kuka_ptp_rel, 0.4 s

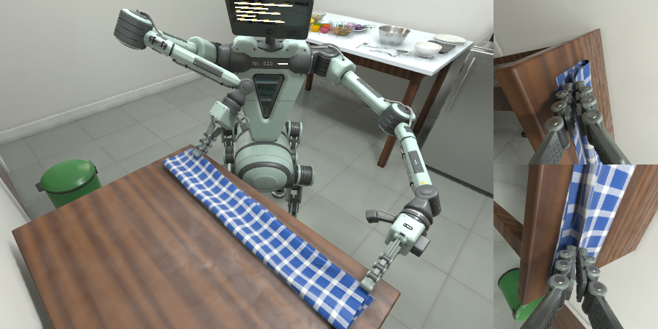R joints -56 146 58 138 -105 101 -129, 449 -228 801, 47 -56 -69, 53 -45 72, 2. L joints 72 34 -70 48 -45 37 -158, 864 173 785, 66 -69 -31, 22 -22 95, 2. Torso joints 207. Camera 1164 -86 1339, -77 1 -63, -1 100 2

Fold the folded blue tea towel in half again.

R: PTP_REL {A1 1.43, A2 -2.82, A3 1.56, A4 2.17, A5 0.45, A6 -2.08, A7 1.93}
R: GRIP(0.0)
L: GRIP(0.1)
